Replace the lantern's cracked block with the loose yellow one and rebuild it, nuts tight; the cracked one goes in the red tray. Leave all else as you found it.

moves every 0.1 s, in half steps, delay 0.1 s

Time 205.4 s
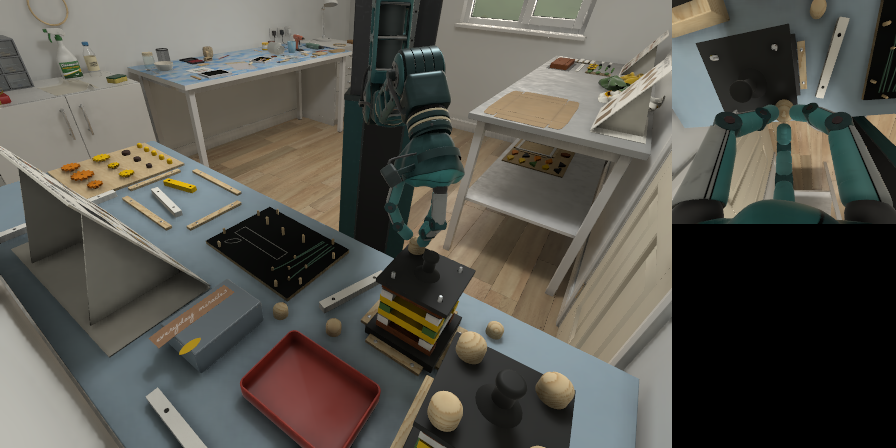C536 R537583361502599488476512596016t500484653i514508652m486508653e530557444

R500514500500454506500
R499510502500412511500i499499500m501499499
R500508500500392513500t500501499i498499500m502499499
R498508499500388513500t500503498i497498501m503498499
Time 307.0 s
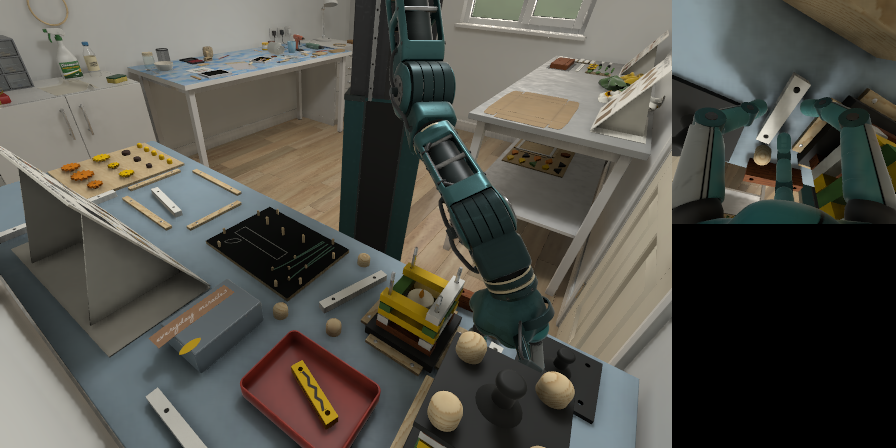C536 R562620328499600500424499565045t500469652i526515652m473516652e538538400

hold
hold
Rt500503500i498499500m502499500
Rt500505500i496498500m507496500
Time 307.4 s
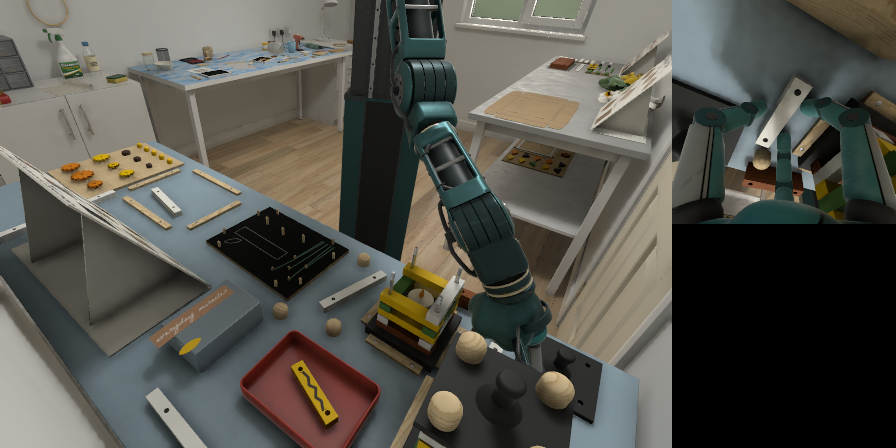C536 R562621328500600500424500565045t500469652i526515652m473516652e539538399

Rt500505500m509495500
Rt500505500i496498500m504498500
Rt500505500i496498500m504498500
Rt500504500i496498500
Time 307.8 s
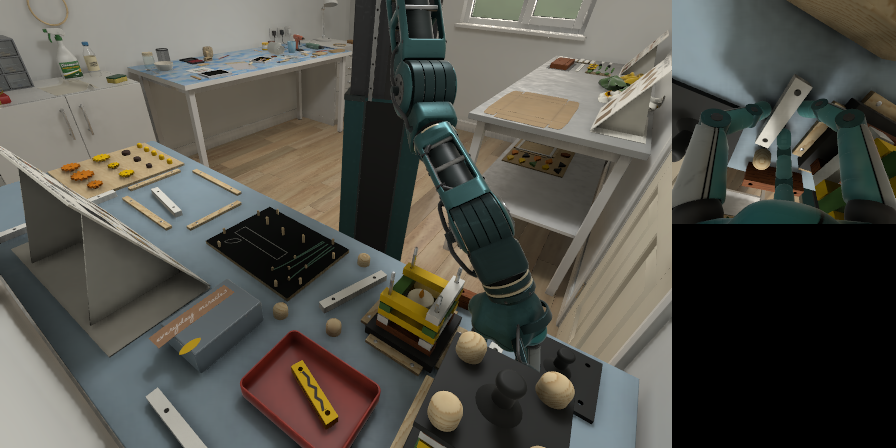C536 R562621328500600500424500565034t500475652i523513652m479512652e539538399

Rt500502499i497498499m504498499
Rt500504498i495497497m506496497
R500496500i496498498
R500476500t500505498i496498498m505497498
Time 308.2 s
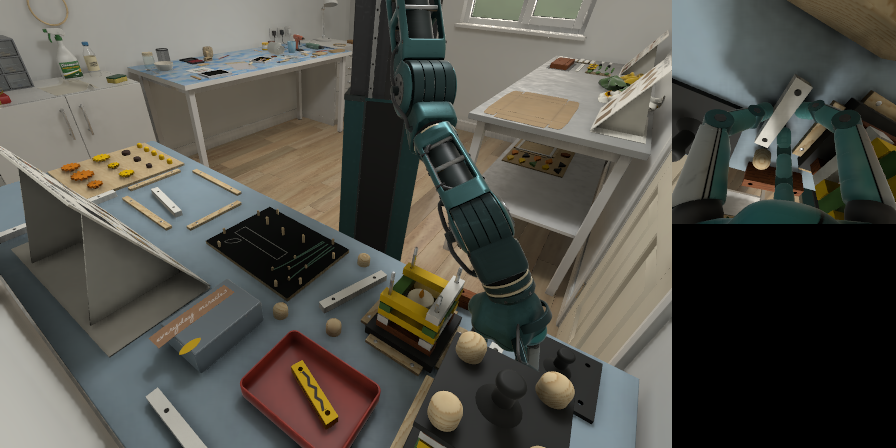C536 R562621328500600500424500565028t500477652i519511652m482511652e539538399

R500452500i498498500m503498500
R499428502i498498500m502498500
R498412506501498498500i498498500
R493398512
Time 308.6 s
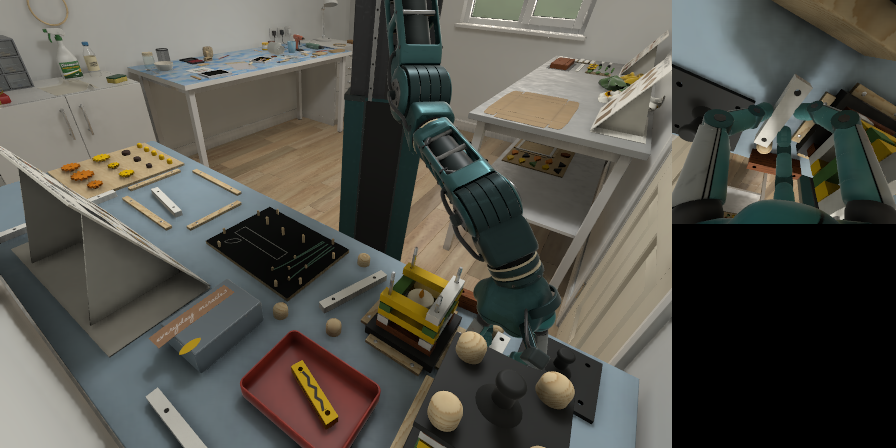C536 R562611328500600500424500565026t500477652i518511651m483510652e538541403

R485392522502498501500i498498499m502498499
R474396537502498501500i498497499m502498499
R463404550i499497499m502497499
R447422564502498501500i499497499m502497499
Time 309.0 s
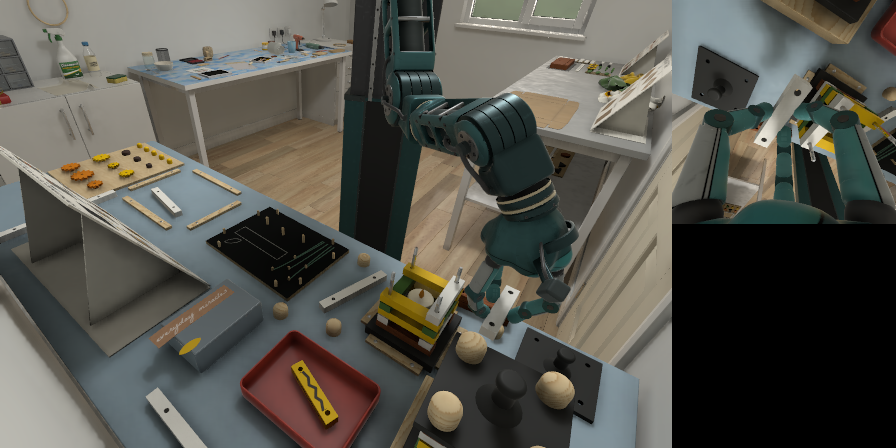C536 R560592331500600499423501563026t500477652i518510652m483510652e536545408

R434440572i499497499m501497499
R420462573502498501500i499497499m501497499
R411484568502496501500i499497499m501497499
R413512545i499496499m501497499
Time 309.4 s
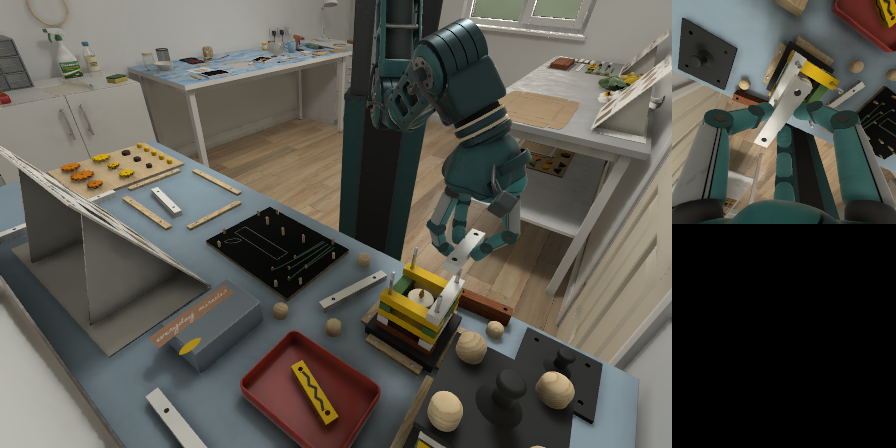C536 R545575347500600499422501562026t500477652i518510652m483510652e530550417

R427534520i499496499m501497499
R456544505i500496499m501497499
R485542499i500496499m501497499
R498526499i500496499m501496499
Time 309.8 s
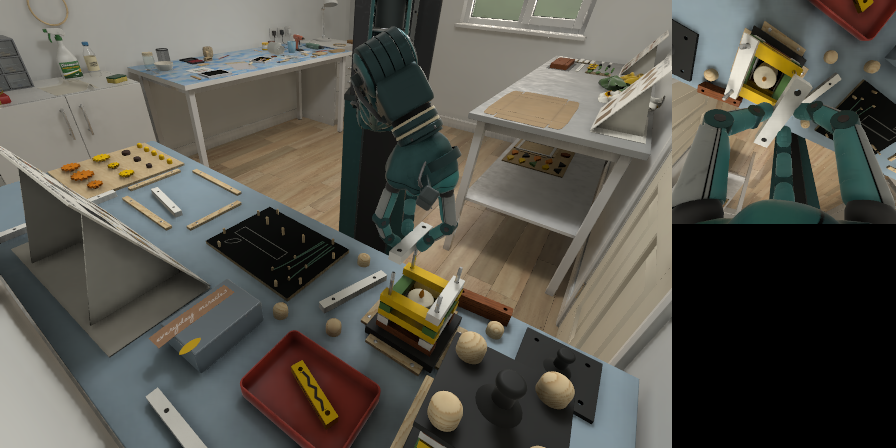C536 R530581354500600499421501561026t500477652i518510652m483510652e525552423

Ri500496499m501496499
Ri500497499m500496499
Ri500497499m500496499
Ri499496499m500496499
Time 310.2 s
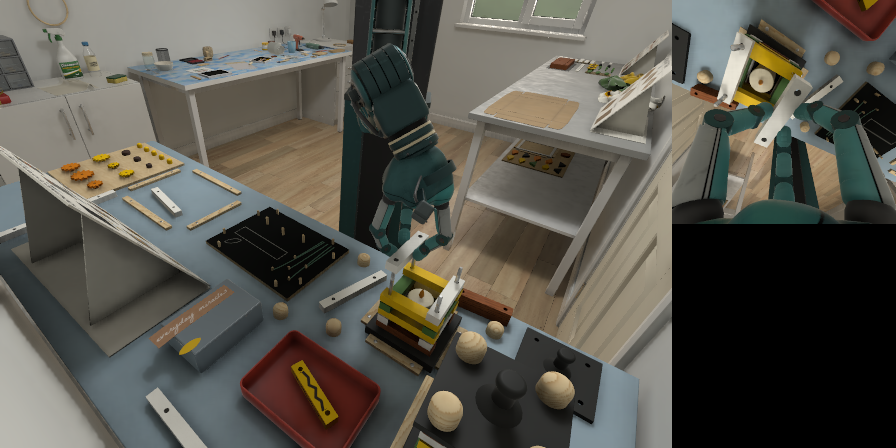C536 R530584354500600500421500561026t500477652i518511651m483510652e525553424

R500506500500496500500i499496499m501496499
R500512500i499497499m501496499
R499516502500498500500i500497499m501496499
R499516502i500497499m500496499
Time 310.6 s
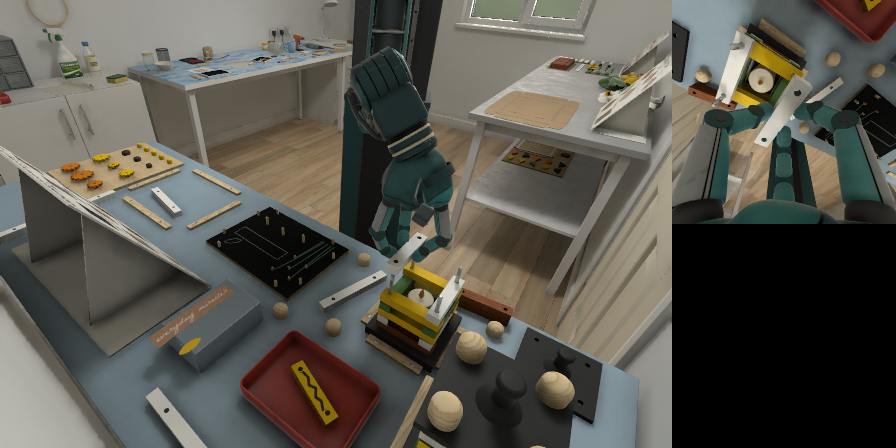C536 R530585354500600500420500560026t500477652i518510651m483510652e525553425

R500518500i500497500m500496499
R498518499i499497500m500496499
Rt500506498i499497500m500496499
R500504500i499496499m500496499
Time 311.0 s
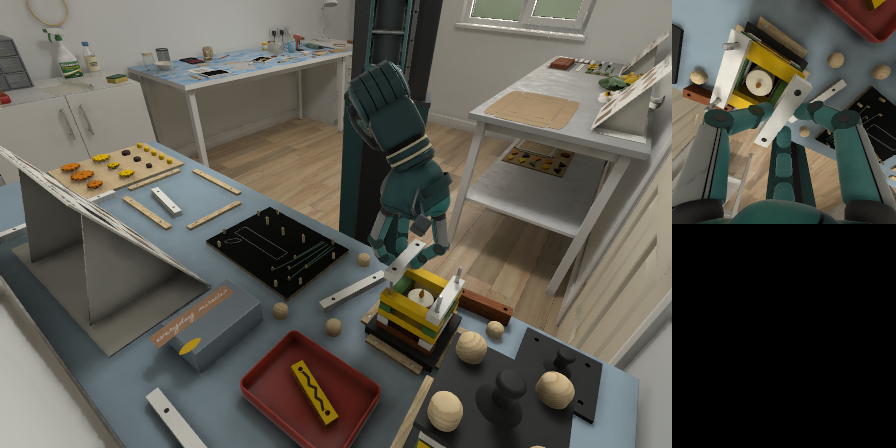C536 R530589354500600500420500560026t500477652i518511651m483510651e525553426

Ri499497499m500496499
Rt500505498i499497499m501496499
Ri499497499m501496499
R501502498i499497499m500496499
